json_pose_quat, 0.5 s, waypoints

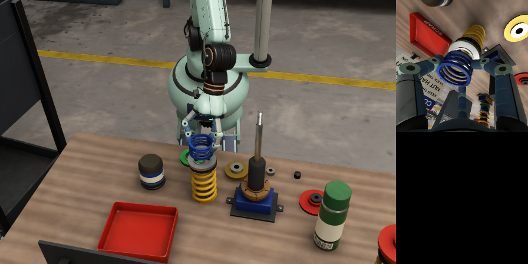R 438 32 224, 34 -16 -93, -1 98 -17, 64, tips 0 -46 146, 24 14 144, -40 24 147. Base. Camera 1410 129 1097, -75 -9 -65, -8 100 -4
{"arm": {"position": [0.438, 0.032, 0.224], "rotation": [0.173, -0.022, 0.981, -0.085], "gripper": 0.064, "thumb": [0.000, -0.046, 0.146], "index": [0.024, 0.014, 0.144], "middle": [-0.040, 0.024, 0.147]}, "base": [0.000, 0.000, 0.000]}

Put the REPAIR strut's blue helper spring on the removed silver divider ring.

{"arm": {"position": [0.438, 0.032, 0.198], "rotation": [0.171, -0.021, 0.981, -0.083], "gripper": 0.050, "thumb": [0.000, -0.034, 0.145], "middle": [-0.030, 0.008, 0.144]}}
